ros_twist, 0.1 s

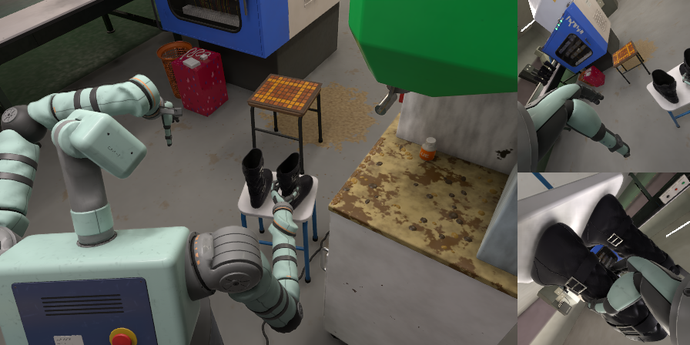R 667 -363 534, 78 -62 -6, 62 79 0, 46, tips 12 14 104, 18 73 107, 4 73 105. L 569 -54 887, 0 0 -100, -100 0 0, 81, tips 13 10 103, 18 -89 104, 3 -89 105. Camera -232 -350 1509, 71 7 -71, 0 -100 -10

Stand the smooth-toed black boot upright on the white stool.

right_twist: {linear: {x: 0.000, y: 0.000, z: 0.000}, angular: {x: 0.00, y: 0.00, z: 0.00}}
right_gripper: {position: 0.031}
right_thumb: {thumb_x: -0.012, thumb_y: -0.110, thumb_z: 0.045}
right_index: {index_x: 0.004, index_y: 0.057, index_z: 0.006}
right_middle: {middle_x: -0.003, middle_y: 0.063, middle_z: 0.024}
left_twist: {linear: {x: 0.000, y: 0.000, z: 0.000}, angular: {x: 0.00, y: 0.00, z: 0.00}}
left_gripper: {position: 0.081}
left_thumb: {thumb_x: 0.000, thumb_y: 0.000, thumb_z: 0.000}
left_index: {index_x: 0.000, index_y: 0.000, index_z: 0.000}
left_middle: {middle_x: 0.000, middle_y: 0.000, middle_z: 0.000}
